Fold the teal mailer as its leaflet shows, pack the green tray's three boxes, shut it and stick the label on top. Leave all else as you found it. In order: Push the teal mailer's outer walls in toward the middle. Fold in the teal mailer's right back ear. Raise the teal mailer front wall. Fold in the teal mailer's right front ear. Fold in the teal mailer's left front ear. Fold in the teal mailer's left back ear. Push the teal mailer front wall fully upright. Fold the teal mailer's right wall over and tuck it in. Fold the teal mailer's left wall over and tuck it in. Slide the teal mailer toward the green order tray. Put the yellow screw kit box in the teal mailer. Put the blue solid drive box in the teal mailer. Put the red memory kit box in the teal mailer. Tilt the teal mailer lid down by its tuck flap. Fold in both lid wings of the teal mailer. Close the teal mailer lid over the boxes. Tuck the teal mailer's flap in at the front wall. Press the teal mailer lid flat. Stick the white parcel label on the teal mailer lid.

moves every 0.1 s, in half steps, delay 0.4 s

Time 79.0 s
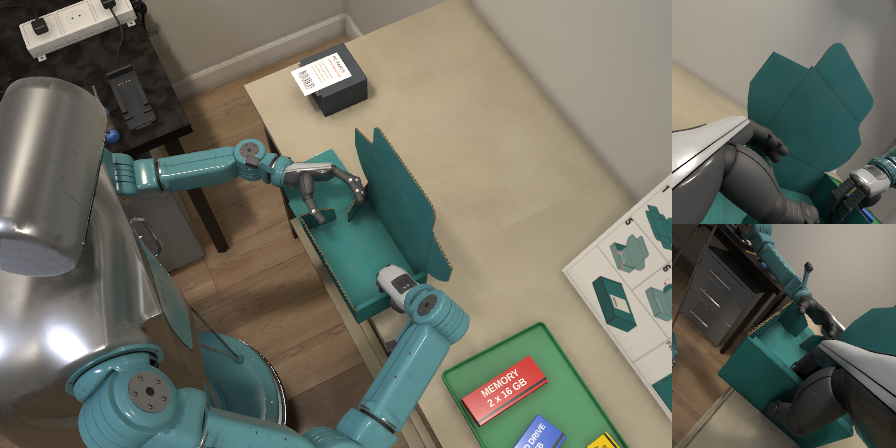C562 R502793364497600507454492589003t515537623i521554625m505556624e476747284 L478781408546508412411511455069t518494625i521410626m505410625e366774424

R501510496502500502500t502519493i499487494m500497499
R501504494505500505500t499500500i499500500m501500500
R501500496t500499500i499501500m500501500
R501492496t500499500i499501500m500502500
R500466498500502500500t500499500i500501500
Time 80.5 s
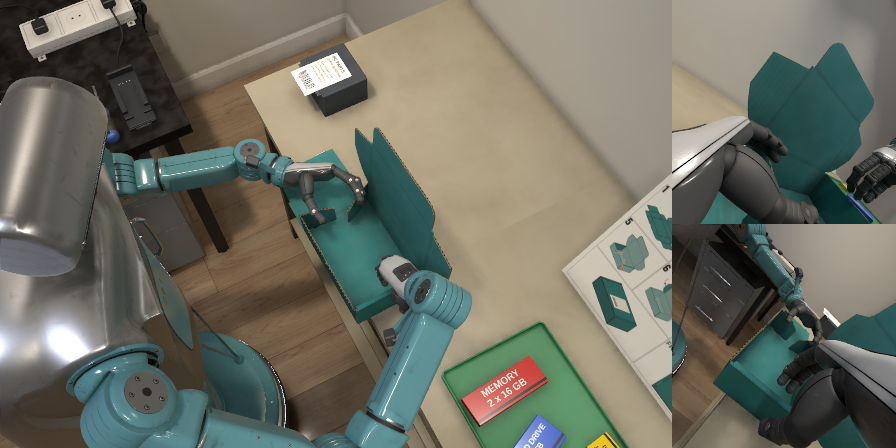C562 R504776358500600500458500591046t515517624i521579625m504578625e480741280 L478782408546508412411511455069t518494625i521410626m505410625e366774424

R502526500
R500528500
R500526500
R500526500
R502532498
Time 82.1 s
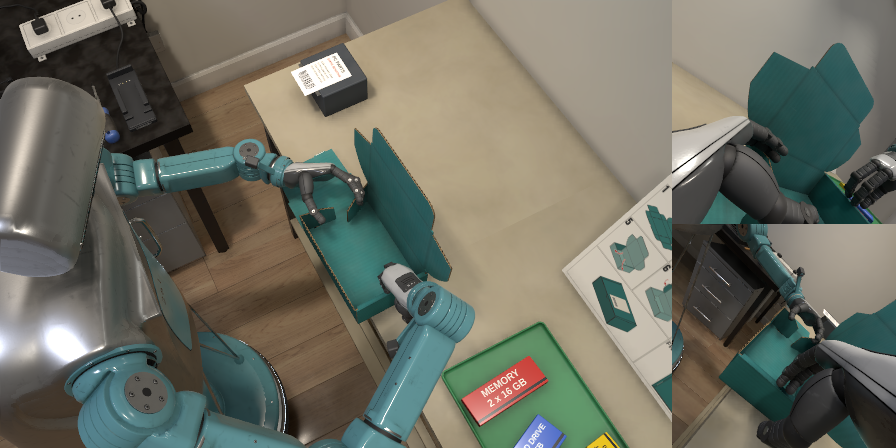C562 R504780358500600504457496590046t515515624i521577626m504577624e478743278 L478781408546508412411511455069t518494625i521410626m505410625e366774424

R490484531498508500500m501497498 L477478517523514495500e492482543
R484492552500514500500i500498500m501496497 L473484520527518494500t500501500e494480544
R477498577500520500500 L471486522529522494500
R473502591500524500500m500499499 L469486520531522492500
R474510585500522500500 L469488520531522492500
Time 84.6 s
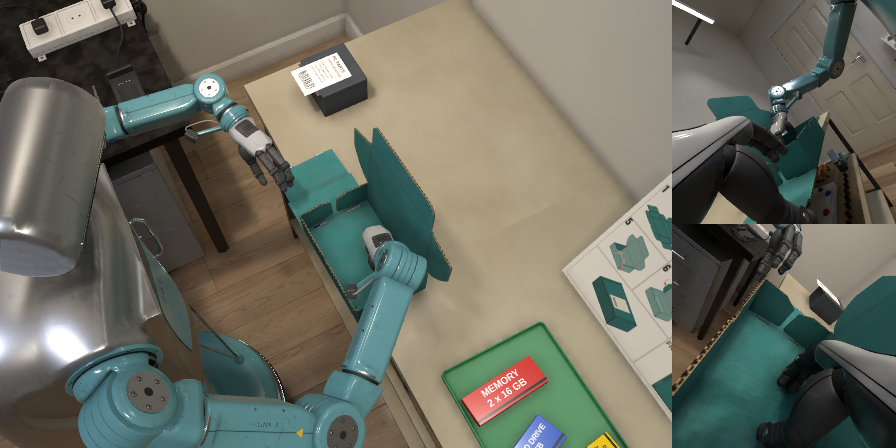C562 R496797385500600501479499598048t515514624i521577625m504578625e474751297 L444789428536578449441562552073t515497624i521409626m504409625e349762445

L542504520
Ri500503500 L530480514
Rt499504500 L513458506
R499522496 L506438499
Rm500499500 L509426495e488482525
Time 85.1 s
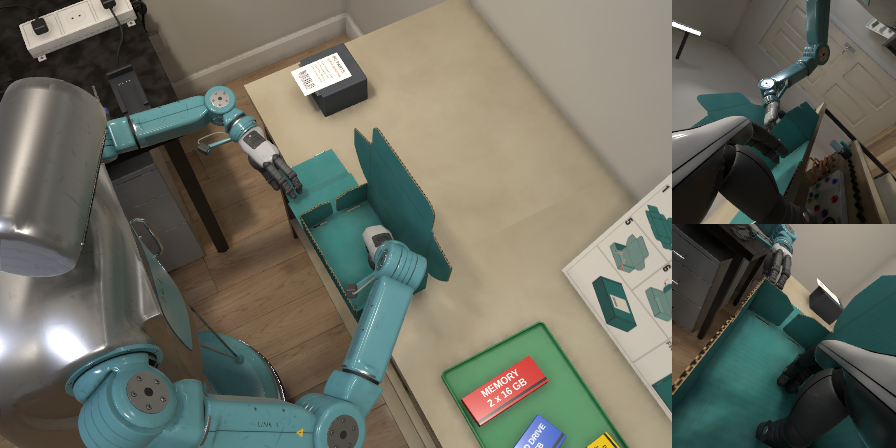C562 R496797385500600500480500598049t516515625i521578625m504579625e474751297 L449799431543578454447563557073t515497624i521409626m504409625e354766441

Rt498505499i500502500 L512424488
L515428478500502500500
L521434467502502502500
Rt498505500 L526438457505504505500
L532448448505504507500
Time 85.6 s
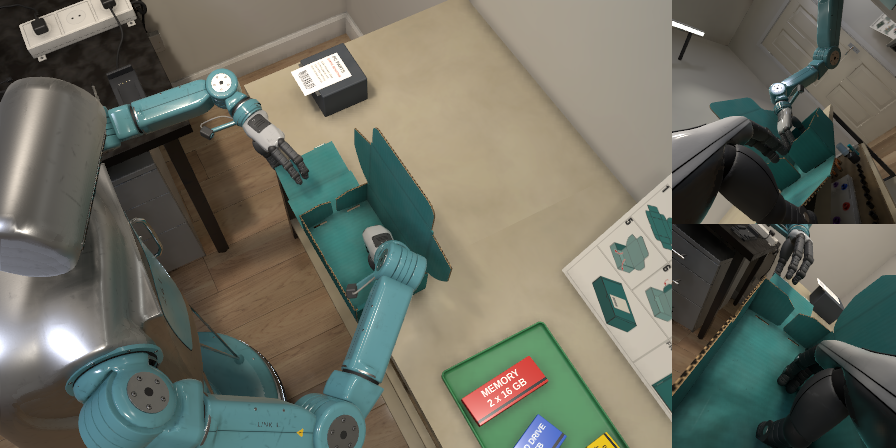C562 R496797385500600500480500598048t516515625i521579625m504578625e474751297 L453785432543578455446562557073t515498624i521409626m504409625e356763445

L537456443505504507500t500498500
Ri501501501m500500501 L541466437505506505500
L544476434507506505500
L544488432507504505500
Rt498506500 L544498432507504505500t499497501
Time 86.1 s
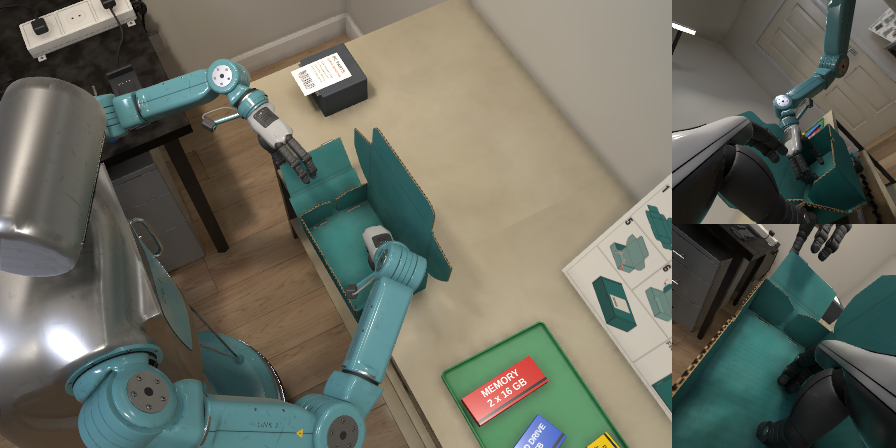C562 R496797385500600500480500598048t515515624i521579625m504578625e474751297 L459769421539581456446558560074t515499624i521409626m504409625e360760451

L544514434
L541524439502500502500
L527518464502500502500t500498500
Rm500501500 L512508488
L504504499
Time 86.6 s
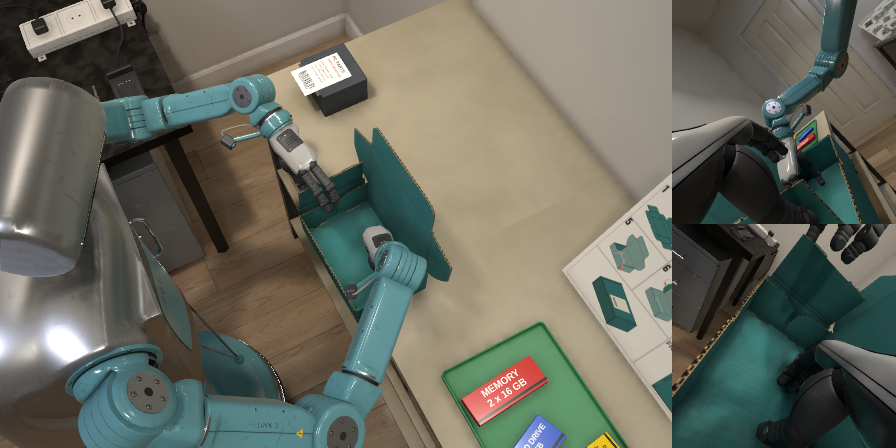C562 R496797385500600501480499598048t516515625i521578626m504578626e474751297 L470765403532586461446551567073t515497624i521409626m504409625e376760450

Lt500495500
Rt497506499i500501500 L501504508498500498500i500501500m500503500
L490502545495498495500t500491500i500507500m500508500
Rt497506499 L475500587491496495500t500487500i500510500m500512500
L468500609491496493500t500489500i500510500m500506500
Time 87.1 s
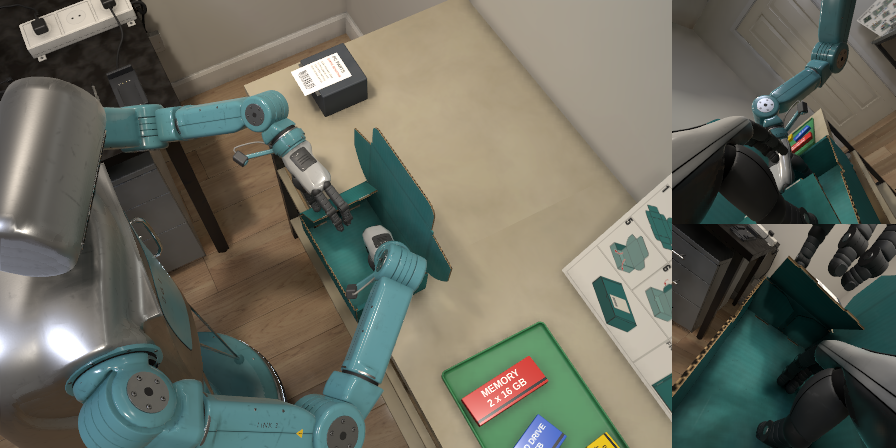C562 R496797385500600501480500598048t516515625i521578626m504578625e474751297 L474768397531587462445549567075t515500624i521409626m504409625e382761446

Ri501500500 L468498613491496493500t500502500i500504500m500505500
L468498611491496493500t500501500i500500499m500501500
L466500612491496493500t500493499i500504499m500504499
Ri500499500m499500500 L464516608491496493500t501479498i500512499m500507499
L463532602491498493500t502467494i500520497m500511498
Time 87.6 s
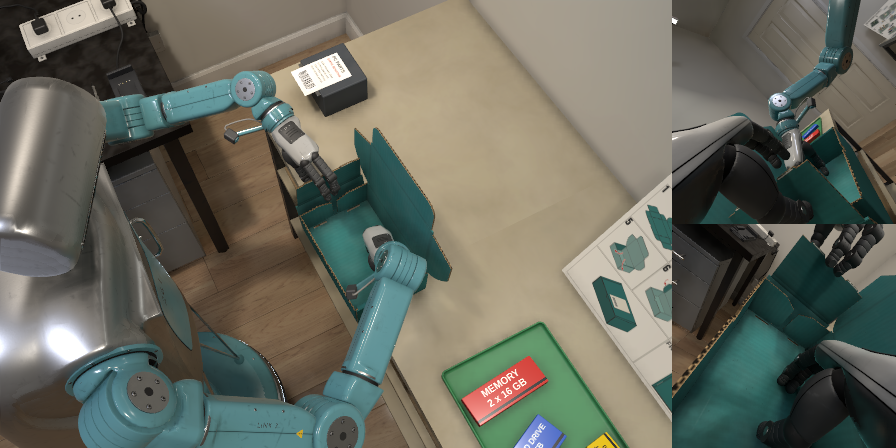C562 R496797385500600501480499598048t515515624i521579626m504579625e474751297 L469767414536583458446555563053t515488624i521419626m504419625e374760450

L465544586493500493500t500501500i500499500m500499500
Rt497507500 L473552565493500493500t499512502i500492501m500496501
L485558532
L502556502
L513542482t500503500m500499500
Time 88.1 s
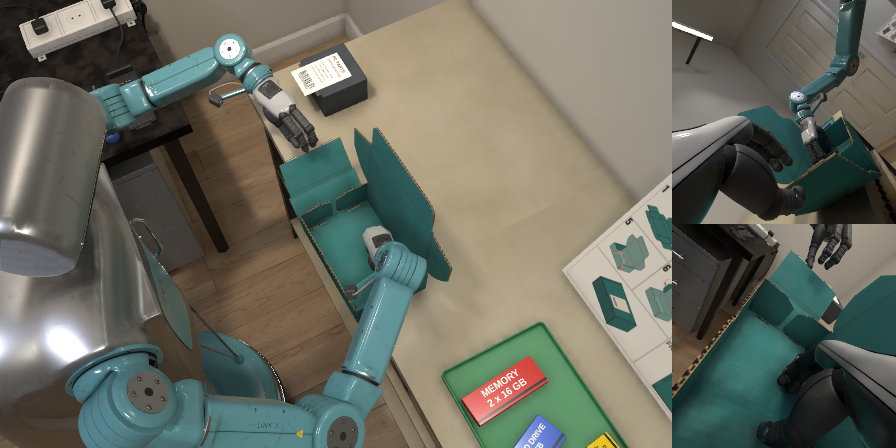C562 R496797385500600501480499598048t515515624i521579625m504578625e474751297 L459770441543577453448564557021t516467622i521433624m504428624e364757454

Ri501499500m501500500 L519524468
L525502453
L533486442
Ri501498500 L533474438
Ri500498500 L533470440498500500500
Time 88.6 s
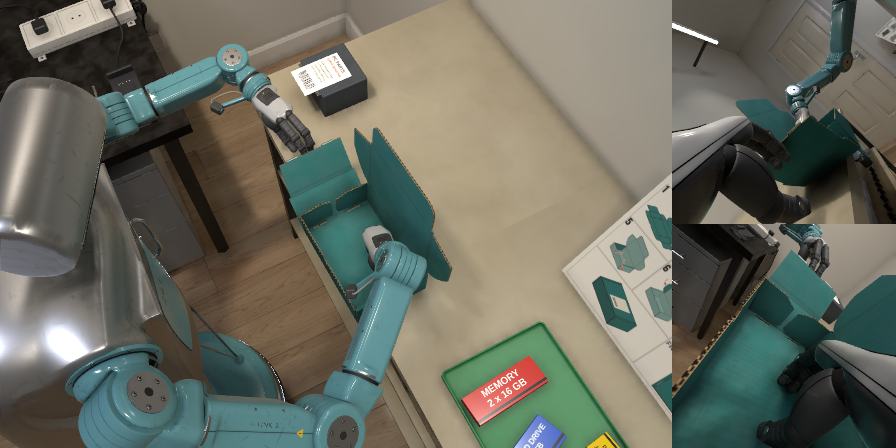C562 R496797385500600500480500598048t515515625i521579625m503578625e474751297 L458783444545574451450567555047t515484625i521422625m504422625e365760451

L533472440
L535480440500502500500
L535490440500504500500
Rt497508499 L534500444500506500500
L529514450502506502500
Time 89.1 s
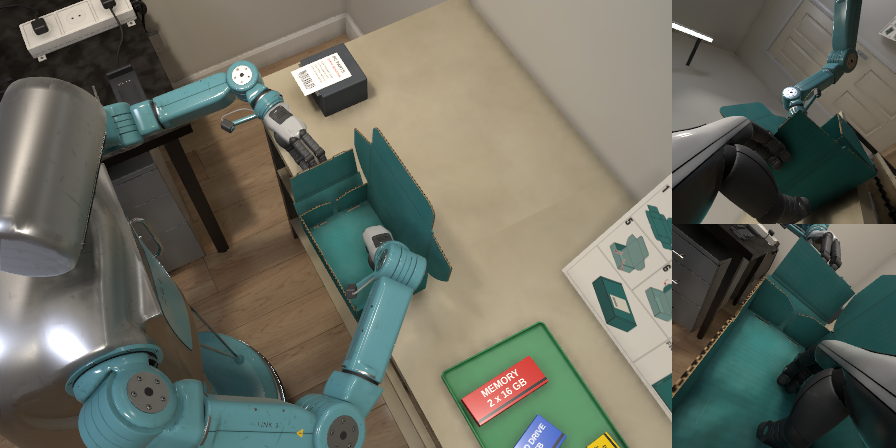C562 R496797385500600500480500598048t515515625i521578625m504578625e474751297 L465778428545574450450567555047t515485624i521422625m504422625e367763447

L524526457507504505500
L518526470516504512500i501497500
L513522482523506520500
L512518490529506522500
L509518491529504522500
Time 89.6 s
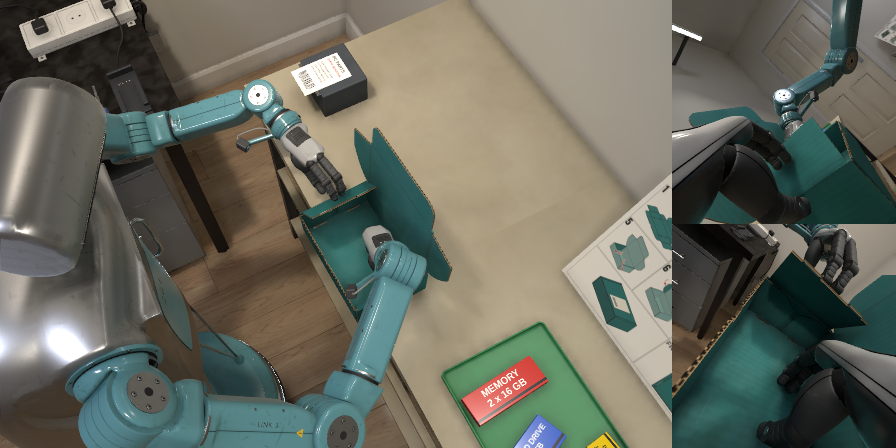C562 R496797385500600500480500598048t515515624i521578625m504578625e474751297 L473777414542576450451565558047t515485624i521424625m504422625e375765443

Ri500498500 L507512495518502515500
Rm499499500 L504506499507500507500i499501500
hold
Rm499499501 L502502502
L504504503t500497500i500502500m500502501
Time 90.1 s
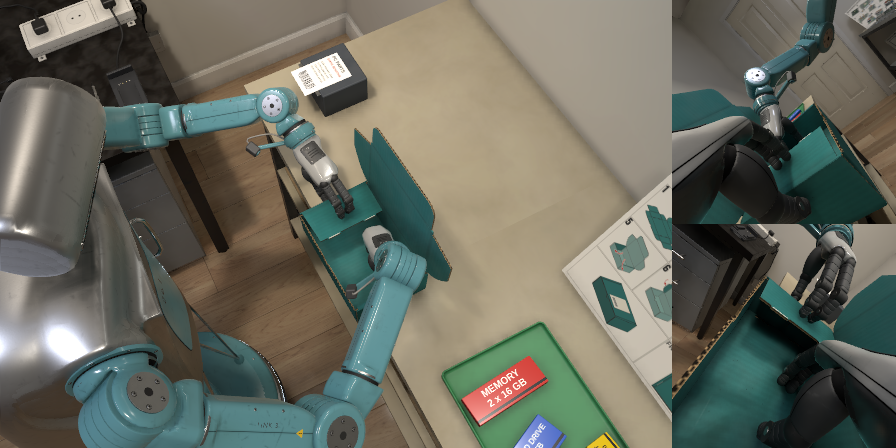C562 R496797385500600500480500598048t515515624i521579625m504578625e474751297 L476782410526591467445542572048t515485624i522421625m504422625e382761446

L513514506509504507500t500495500i500505500m500504500
Rt497509499i500498500 L523522509520508515500t500495500m500505500
Ri500498500m501501500 L519524507527510520500t500501500i500505500m500501500
L508522503527510520500t500501500i500504500m500499500
L502522500528510518500i500504500
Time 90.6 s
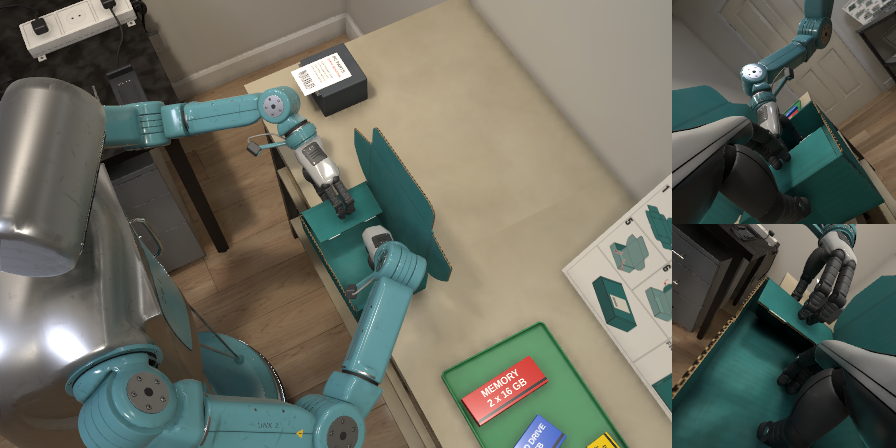C562 R496797385500600501480500598048t515515624i521578625m503578625e474751297 L476783410524592468444540573046t515484624i521422625m504422625e383760446

L500524500528510518500t500492499m500503500
L500524500528508518500
L500522500528508516500i500502500
L502520498528508516500t500495499i500504499m500503499
Ri500499500 L502520498526508514500m500503500
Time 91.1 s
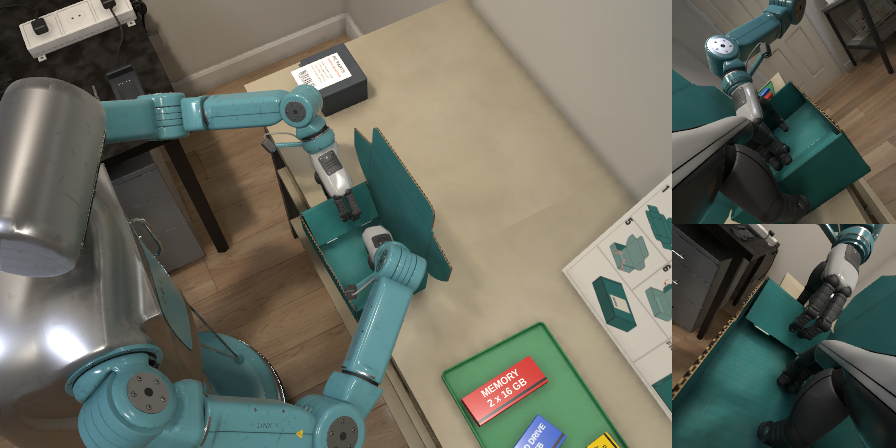C562 R496797385500600500480500598047t515515624i521578625m504578625e474751297 L478788412507599490447512584042t515483625i521429625m504423625e395755447

Rt498509499 L502516498517506508500t500497500
L502512500508506503500i500503500
Lt500497500m500501500
Lt500496499i500504500m500502499
Lt500494499i500505500m500503500
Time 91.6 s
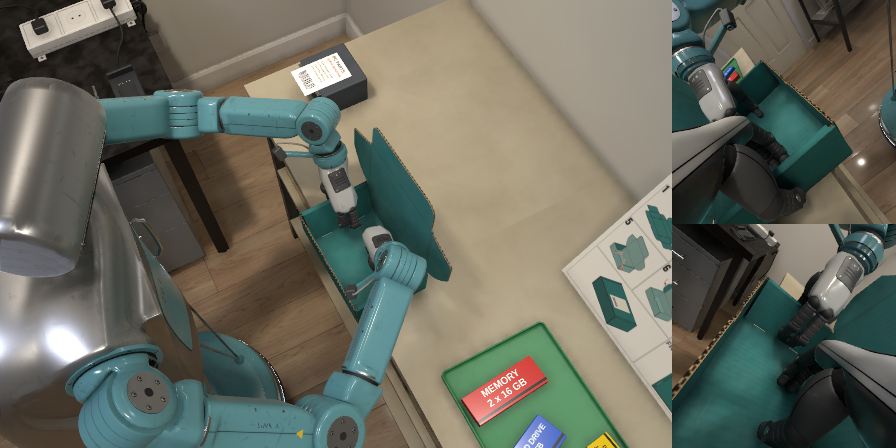C562 R496797385500600500480500598047t515515624i521578625m504578625e474751297 L477793412493599514454484587029t515474623i521431624m504428625e404750445

Rt498508500 Lt500493498i500506499m500503499
L500504502496500499500t501492499i500507499m500503500
L500502502485500494500t501490498i500508498m500503499
L500500502473500488500t501489497
L499498504466500485500t501487497i500509498m500503499
Rt498508499m500501501 L499496506464500483500t501486497i500509498
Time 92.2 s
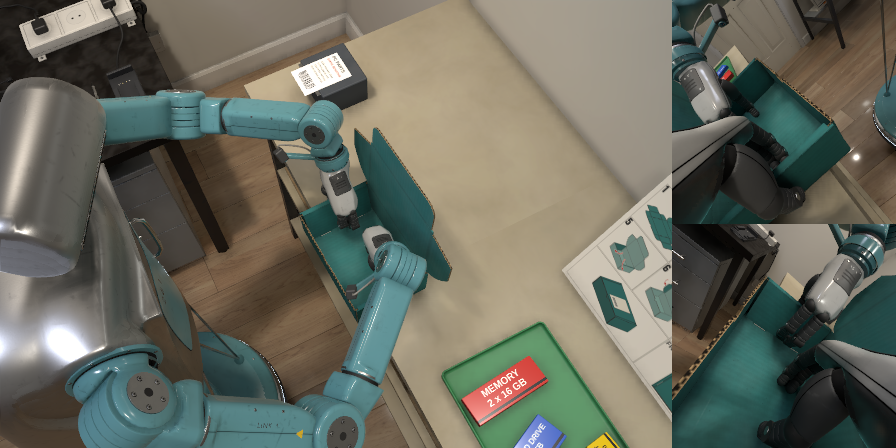C562 R496797385500600500480500598047t515516624i521578625m504578625e474751297 L477794412493598516456483588025t515473624i521433625m504432625e405750445

L499496508464500483500t502486497i500510498m500503500
L499496510464500483500t502485496i500510497m500503500
L499496510464500483500t502484495i499512496m500504499
L499496510466500483500t502483495i499513496m500505499
L499496508477500489500t502482494i499513496
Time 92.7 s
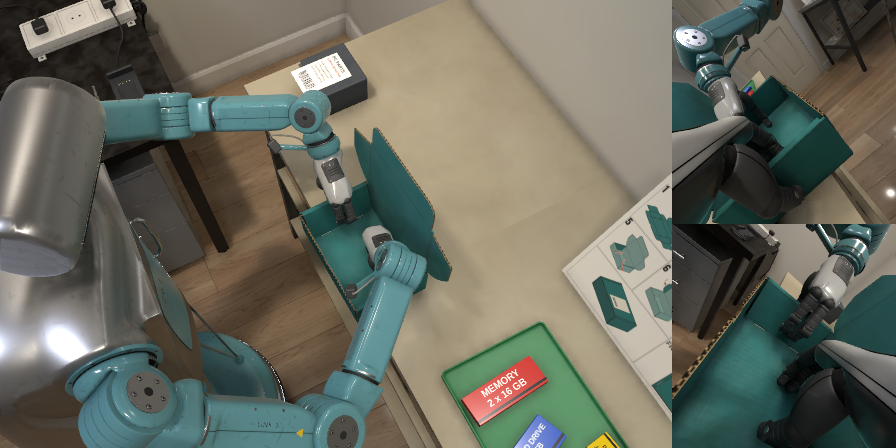C562 R496797385500600500480500598047t515515625i521578625m504578625e474751297 L477793412504599491455510589021t515471624i521435625m504434624e398754446

L501496506489500494500t503482494i500514496m500505499
Lt503481494i499516495m500507498
Ri500499500 Lt503480493i499517494
Ri500500501 Lt503478492i499518494m501508497
Ri500500501 Lt503476492m501508497
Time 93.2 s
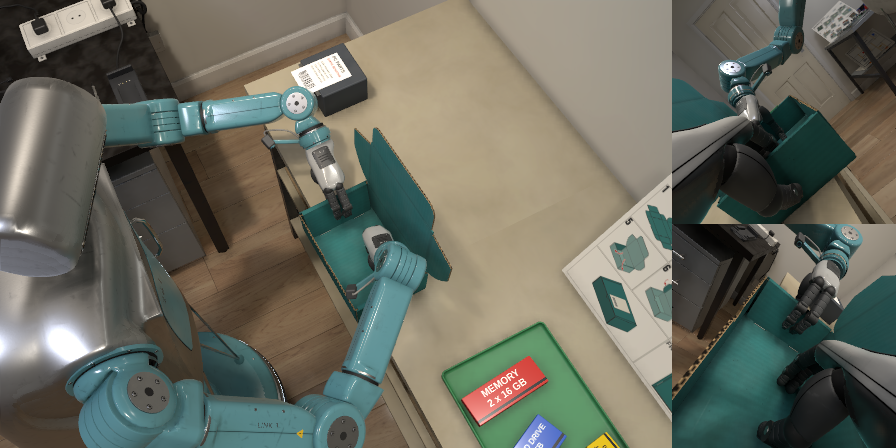C562 R496797385500600500480500598047t515515624i521578625m504578625e474751297 L476792413517593466459538583018t515468623i521436625m504435625e391758446

Rt498508499i499500500 L502498502500498500500t503475491i499519493
Ri500500499 L502500498510498503500
Rt499507499 L503500496517500508500t504474490i499520492m500509496
Rm500501500 L505502495523500511500t504473489i500521492
Rt499506499i500501500 L505504495524500514500t504471488
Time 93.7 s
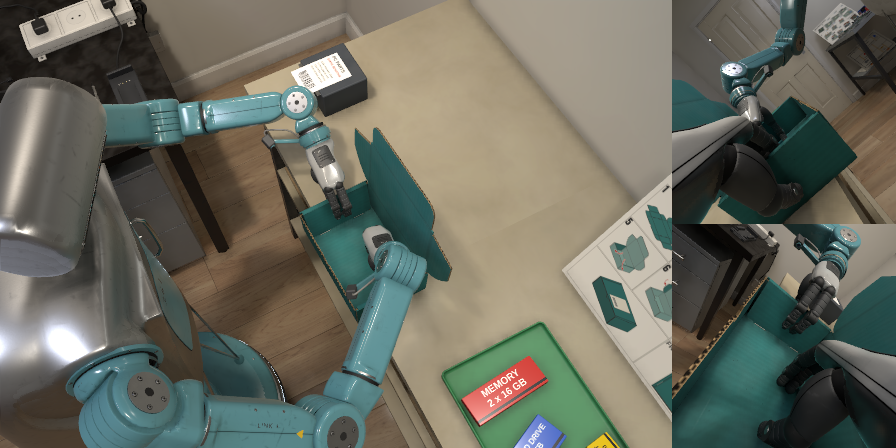C562 R496797385500600501480499598046t515516624i521578626m504578626e474751297 L476792413517592466459539582017t515468624i521437626m504436625e391758445

L505506495524500514500
L505508493524500514500t504468486i498521491
L503512492528502514500
Rt499505500i500501501 L503514492532502517500t504465484
L503516494534500519500t505463483
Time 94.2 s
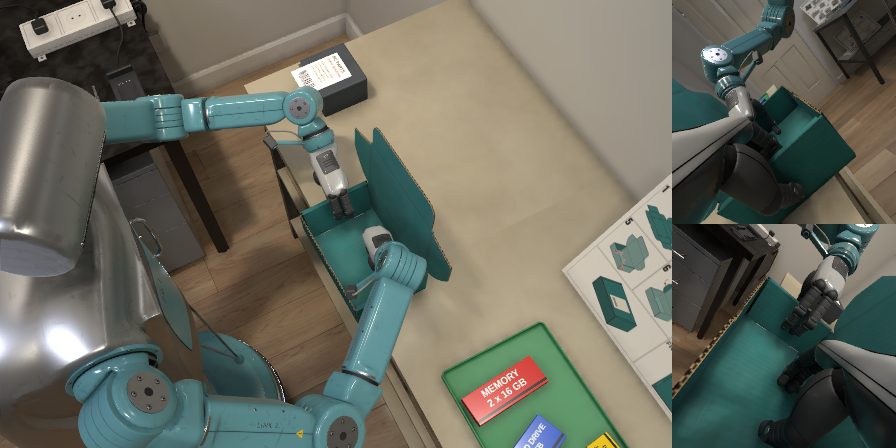C562 R496797385500600501480500598046t515517624i521578625m504579625e474751297 L477792413509598482456520587016t515469624i522438625m504438624e394756447

L503516496532500517500t505461482
L500514502509500505500t505459480m500505499
Rt500504500i500502500 L497512510485500494500t505459481e478508513
L494510511471500488500t506456478i499518493
L494508511470500486500
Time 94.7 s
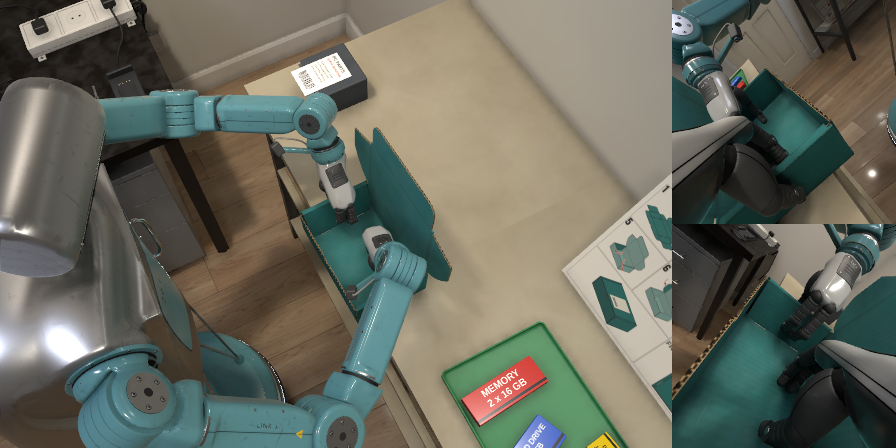C562 R496797385500600501480499598046t515517624i521577625m504578625e474751297 L477792412496600508455492589017t515473625i521442623m504440623e402751446

Rt500504501 L494506511468500485500i498521491m500507498
Rt500503501 L495504509468502485500
Rm499501501 L497504510468502483500t506461480i499524489m501509496
L501502510468500483500
Rt500503500i500502500 L503500507477498489500
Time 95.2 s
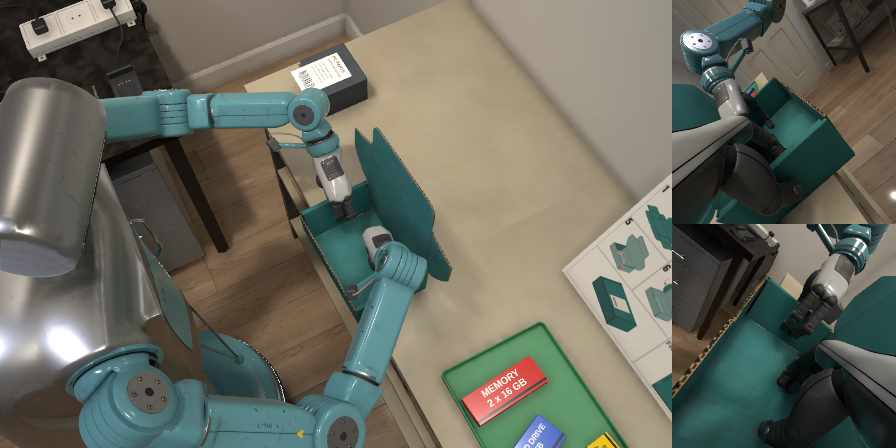C562 R496797385500600501480499598046t515516624i521577625m504578625e474751297 L477792413506599490455512588016t516470624i522439624m504438624e397753448

L504496501487498494500t506468483i502522491m500509497
hold
hold
Rt501503500
Ri500500501
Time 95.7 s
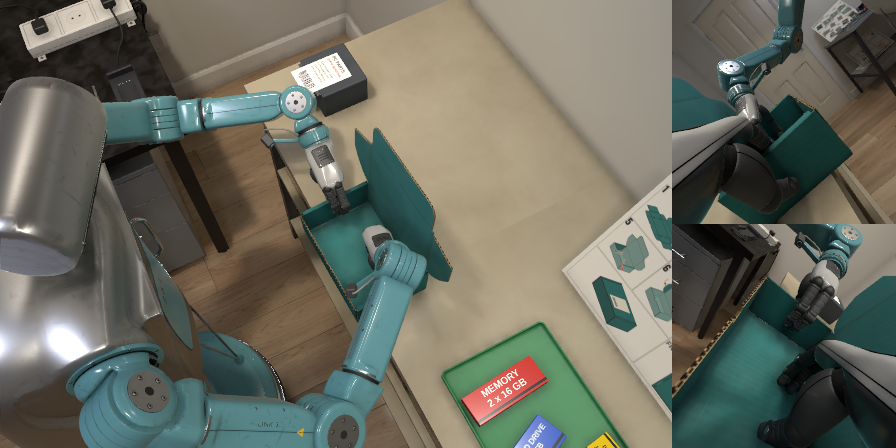C562 R496797385501600500479500598047t515516625i521579625m504578625e474751297 L476793414517593467458537583004t515461622i518443623m505442623e391757447

Rm500502500 L504496499500500500500
L504498499513500506500
Ri500499500 L505502497527500512500
L505506497532500515500i501522489m500509495
Rm500499500 L505510495534500517500
L505514495536500519500
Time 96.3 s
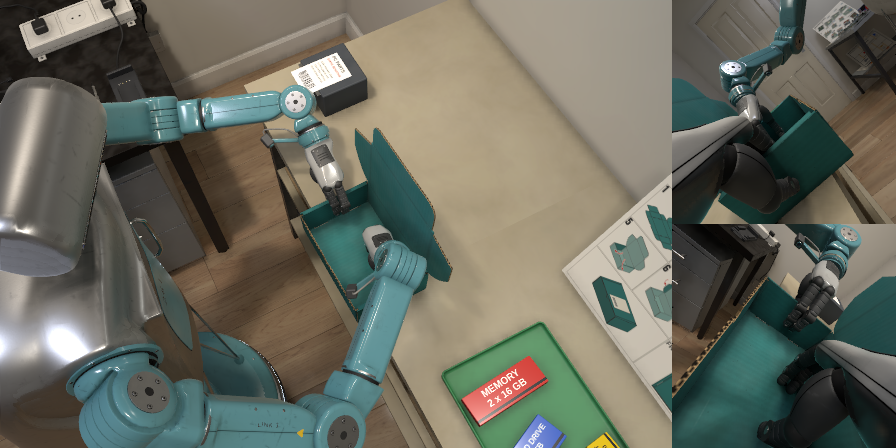C562 R496797385500600501479499598048t515515625i521579626m504579626e474751297 L476792414516593467458536583004t515462622i518444624m504443624e391757447

L505518495534500519500
Rt502503500 L502518498521500511500
Rt502503499i500498499 L500518500507500505500
hold
hold
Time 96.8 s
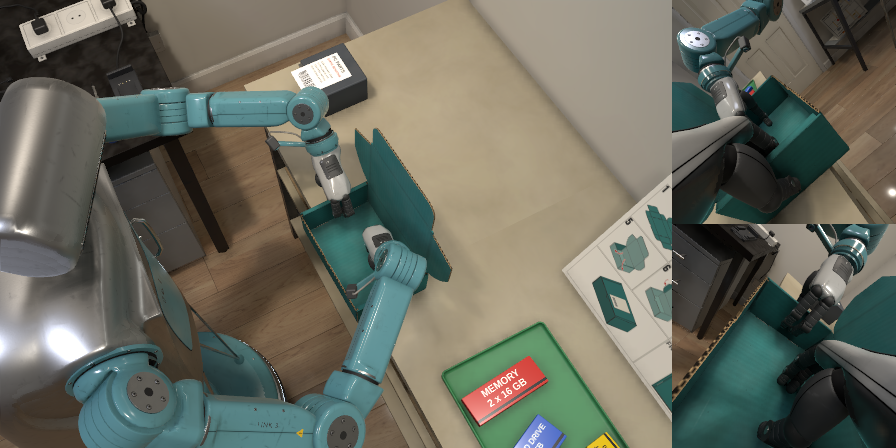C562 R496797385500600501479500598048t515516625i521579626m504579625e474751297 L476793414502600497455504589003t516462622i521445624m504444623e397753449

Rt502503500i500498500
Rm501500500 Lt504466481i498519490m501506497
Lt502474488i498515493m500505498
L497512504498500500500t501490497i499505498m500502499
L497506504494500499500t500501500i501500500m499500500
L499502504t501501500i501499500m500499500
Rt502504501 L500494502t501501500i501498500m500498500
L500468502500498500500t501502500i500498500m500497500
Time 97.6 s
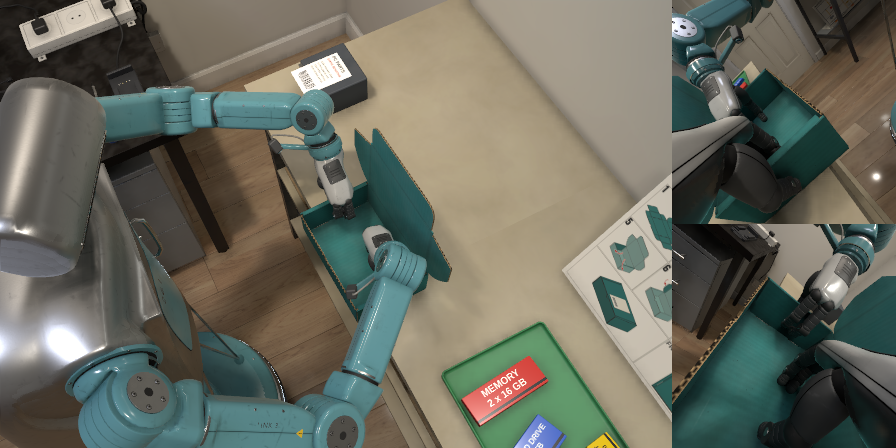C562 R496797385501600501479499598048t515515624i521578625m504578625e474751297 L476793414499600503455497589003t516463623i521445623m504444622e400751448

Ri500498501m499499501 L502442502500494500500t500507500i501494500m500494500
L499438504500494500500t499513501i500486501m500487502
Rm499500500 L497448510498496500500t499517501i500480501m500482502
L489458521i500485501
L481466532
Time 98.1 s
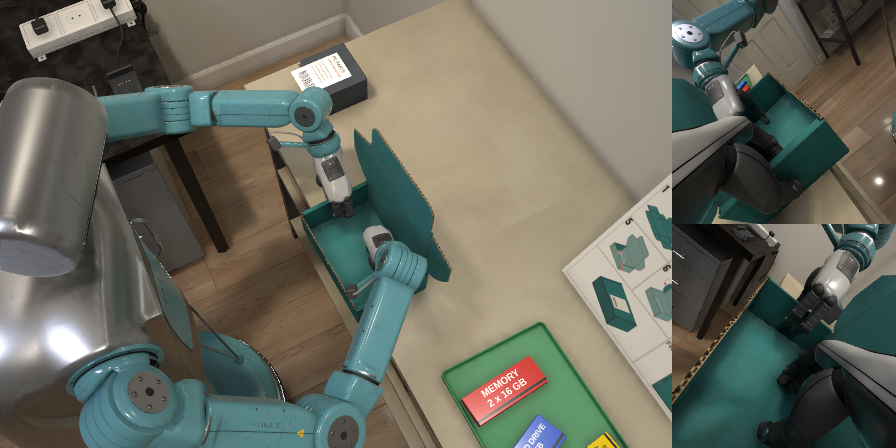C562 R496797385500600500479500598048t515515624i521578625m505578625e474751297 L476790414500600500454500589009t516466623i521442624m504441623e399751449

L484480528500500502500i500498500
Ri499499499 L492492517
L497500508t500501500
L499506506
L499518504
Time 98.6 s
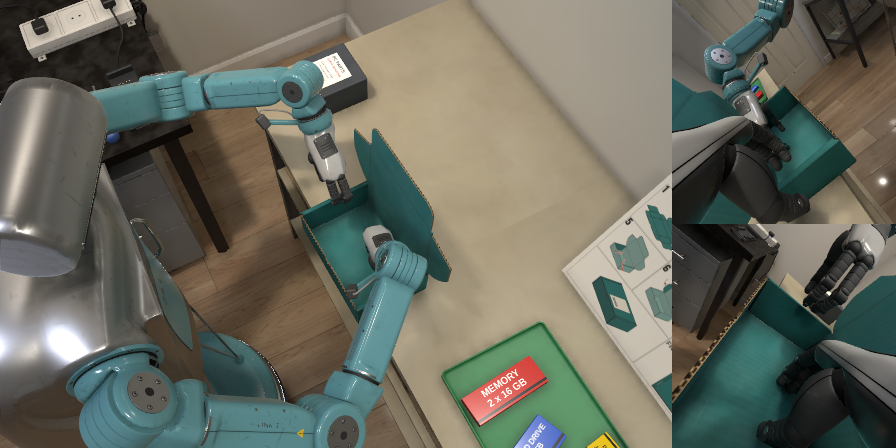C562 R496797385500600501479499598047t515515625i521578626m504578625e474751297 L473776418501600500451501587045t515483624i522422625m504423625e398747454

Rm501500500 L502526502
Ri500501500 L502530500
L502526500
L502528500
Rt501502500 L500534502i499499501
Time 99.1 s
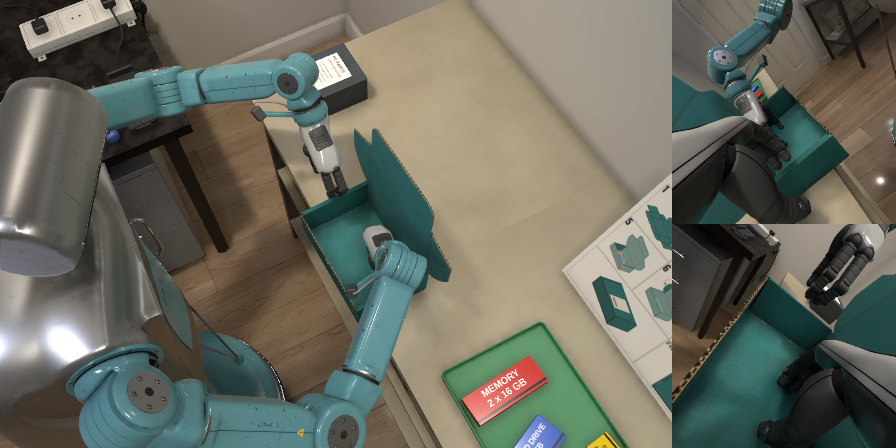C562 R496797385501600500479500598047t515516624i521577625m504578625e474751297 L472776420500600500451500587047t515484624i522422625m504422625e396747455

Ri501501500 L499534504i499498501m500499501
Ri501501501 Li499497502
Lm501497502
Li499496502
Rt502501500
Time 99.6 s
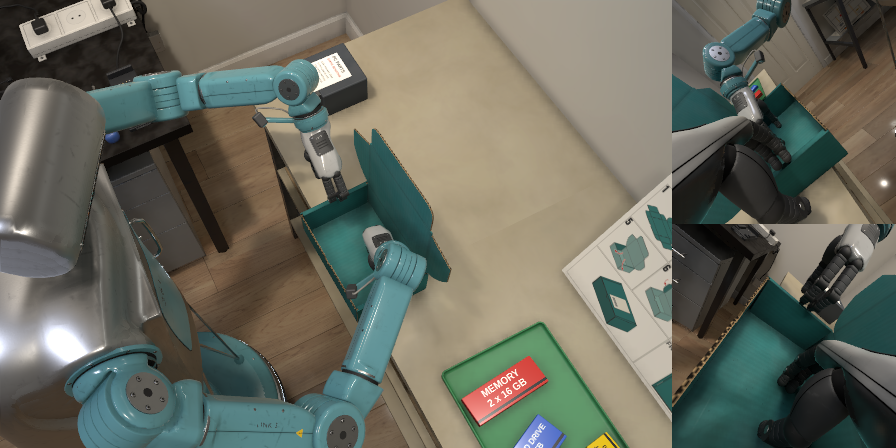C562 R496797385501600500480500598046t515516624i520578625m505578625e474751297 L472780420502600498451503587046t515484624i522424624m504423624e395748454

Li498495501
R498516498 L499532504m500497502
R499482496i501502500e510488489 L499518504i498494501m500496502
R501442492 L499502504
R505408491t500499500 L498488500i498494501
R504408486500498500500t499499500i499500500 L498478498i500501500
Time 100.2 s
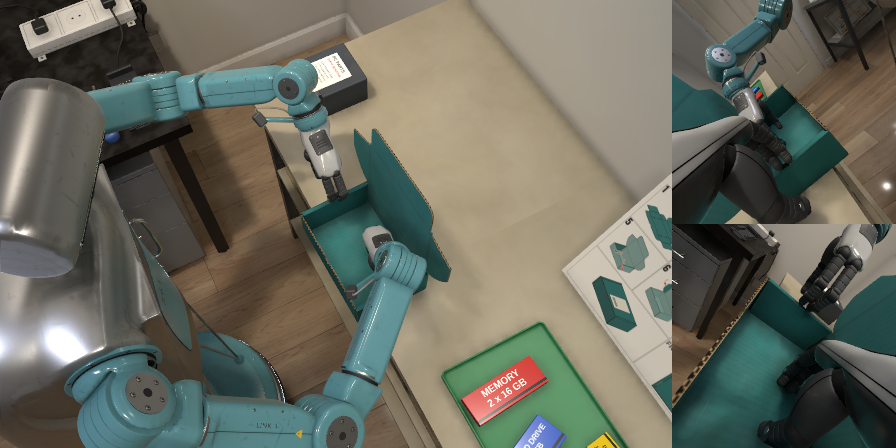C562 R496797385501600501480499598047t515516624i521577626m505578625e474751297 L472779420502600497452504587046t515484624i522424625m504423625e395748454

R507428477502496502500i499499500 L501478496502498500500i501503499m500501499
R514452462506492503500t499499500 L505486495500496498500m500502499
R523474437510488503500 L512496488494494497500i501502499
R527488423512486504500 L519502479491490495500m500501499
R524502435510488503500 L520508475491488495500
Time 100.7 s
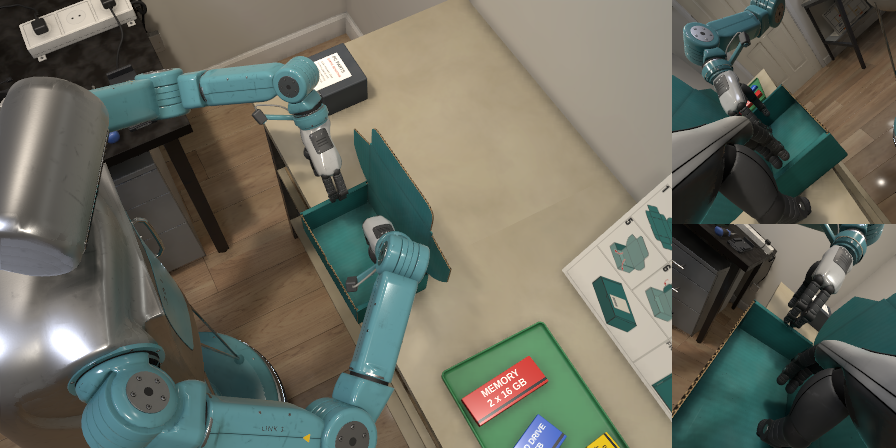C562 R496781382500600501479499598047t516516624i522579626m505578625e478746294 L472777420500600499451501587051t515484624i520418626m504419627e396747455

R516512460506492503500 L520512477491490495500
R507524481504496503500 L514524484493492495500
R503534494502498500500 L510536489
R498550502 L506546489
R495560509 L506550489
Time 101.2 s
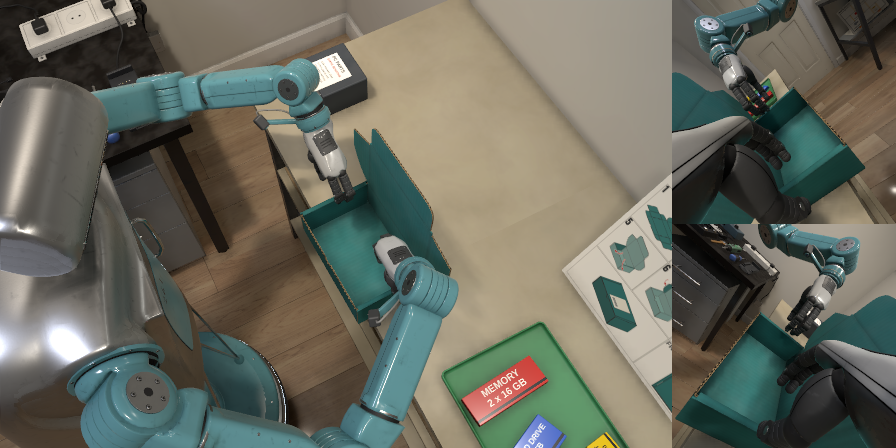C562 R501774368498600509470491595047t515516624i521578626m505578625e479743282 L475776416504600494445507584048t515485624i521422625m504422625e396748453

R492542517 L506536485
R491518521 L511516481
R508504511500504500500 L525502483500496500500
R530500502500506500500 L538500489500494500500
R547500497500508500500 L550500491500494500500
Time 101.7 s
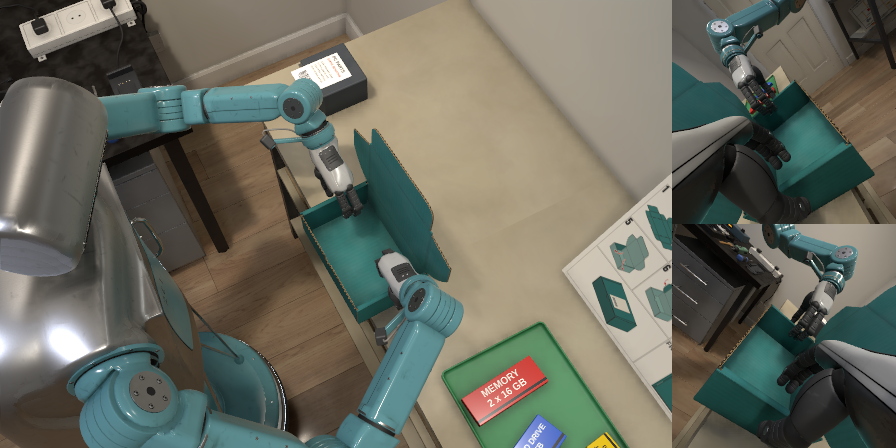C562 R502785366496599510468489594047t515516624i521578626m505578625e476747281 L478785412506599491443511581048t515485624i521422625m504422625e395753449

R555502494500508500500t500502500 L560500492500494500500t500497500
R564500491500510500500t500503500 L566502491500494500500t500496500
R568500490500510500500 L570502490500494498500
R566500491500510500500t500504500 L568500492500494498500t500495500
R560500490500508500500 L564500491500494498500t500495500
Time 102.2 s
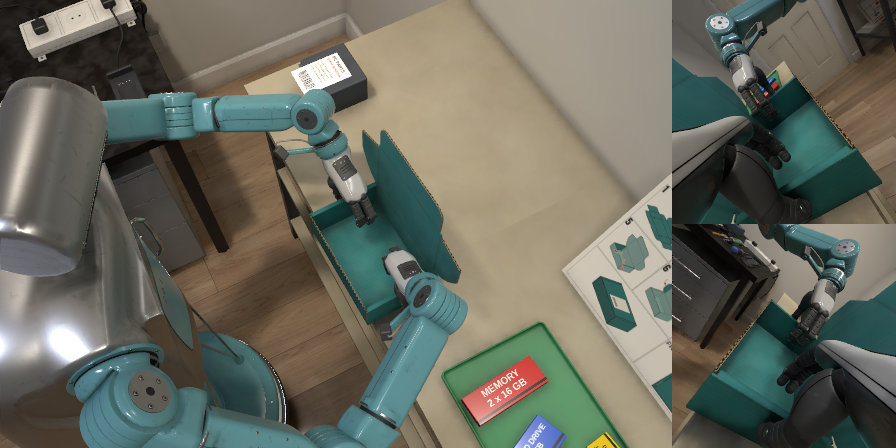C562 R506787368497599510471489595050t515513624i521578626m505578625e477747284 L486787409506599491440510579051t515487624i521422625m504422625e402752445

R551500493500508498500 L554500492500494498500t500495500
R541500494500508498500t501504500 L541500496500494500500t500494500
R528500488500506498500t501505500 L519500509
R517494480 L501494518500498498500
R511472479 L491472521
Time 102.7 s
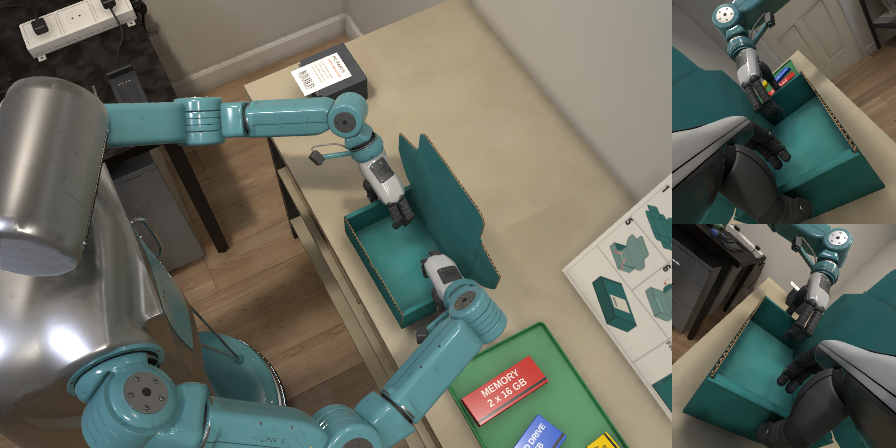C562 R523787366497599510479489597049t515514624i521578626m505578625e481742291 L503787407506599492436511576050t515486624i521422625m504422625e417746436

R508448485t500499500 L492448517t500501500
R506436487t500498500 L494436513t500503500
R506440489 L494440513
R503464492t500498500 L497464508
L498488502
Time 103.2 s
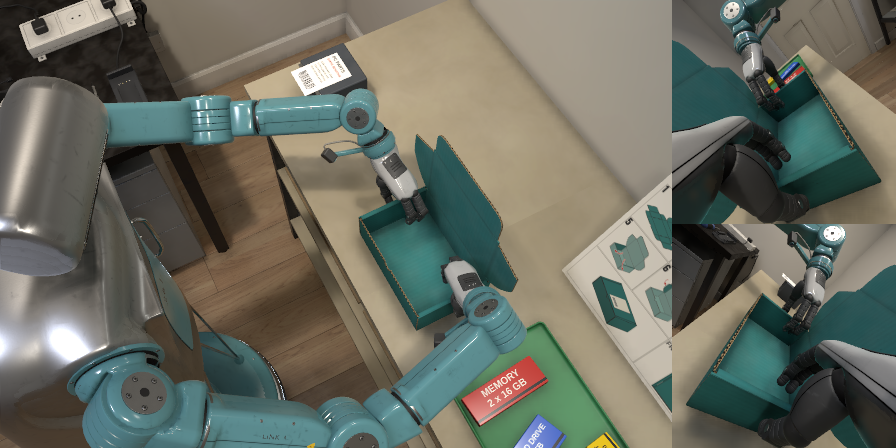C562 R531784362498599511483489598045t515518624i521578626m505578625e482739291 L508785409507599492434511574044t515481624i521422625m504422625e420742435

R500500500 L500500500t500501500
hold
hold
hold
L500498500
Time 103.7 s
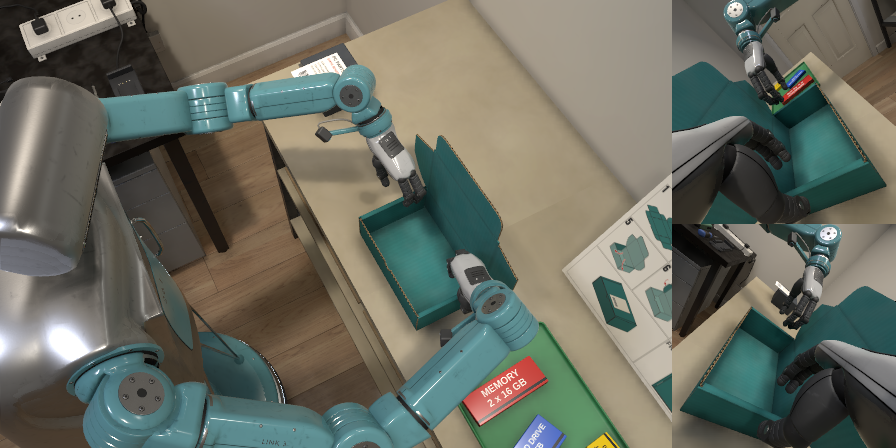C562 R532773360499599511483489598047t515516624i521578626m505578625e484735289 L506773411507599492434511574047t515484624i521422625m504422625e419739439

L498498500
hold
hold
L500500500
hold
R494500487498506500500t500494500i500505500m500505500 L480500509
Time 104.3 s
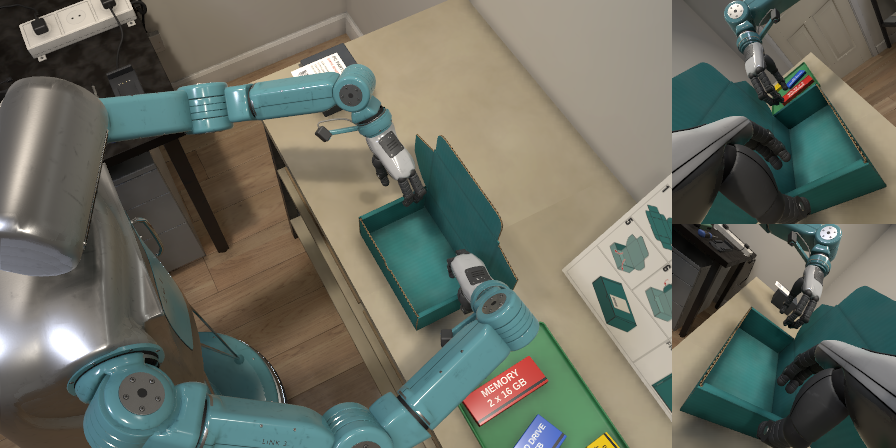C562 R532773360498599511483489598047t515516624i521578626m505578625e484735289 L506773412507599492434511574047t515484624i521422625m504422625e419739439

R485502464498516500500t500489500i500511500m500511500 L444500524
R482506439496526497500t500487500i500513500m500513500e474514411 L416500536
R489510422497532495500 L407500539
R507514420497534495500 L407502539e417520555
R528516429496534497500 L409502542
R550516445494536497500 L409502542
R570518460494536497500 L409500542
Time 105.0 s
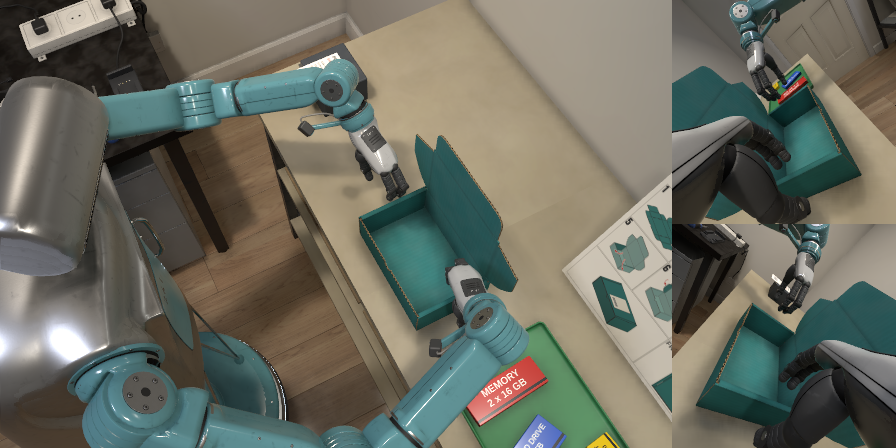C562 R530773353501600509494491599066t515507625i521588626m505587625e481738278 L496773416508599492434511574047t515484624i521422625m504422625e410744446

R576514477494534497500 L407500539
R571510496494530497500 L407502541
R552506505494520497500 L429502532
R525502506498510498500 L465500515
L492500503500500502500
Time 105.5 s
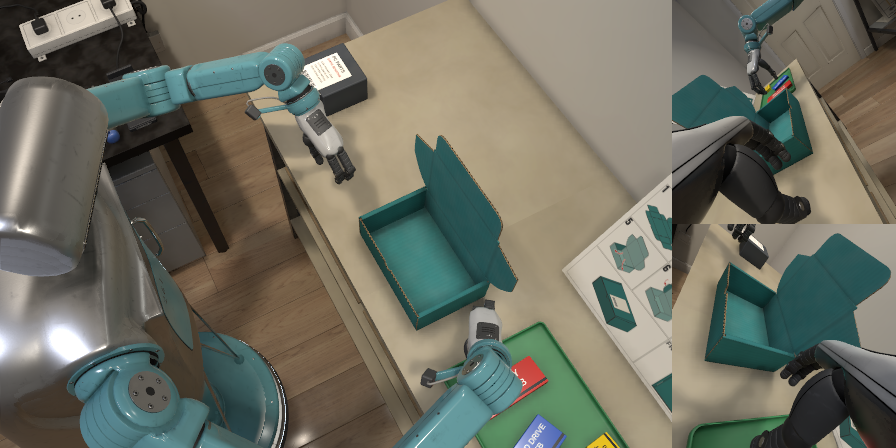C562 R539778336506600504526495597075t515502624i521592626m505592625e477737266 L472773426508599492434511574047t515484624i521422625m504422625e387748458

hold
hold
hold
B500499500
B503491500
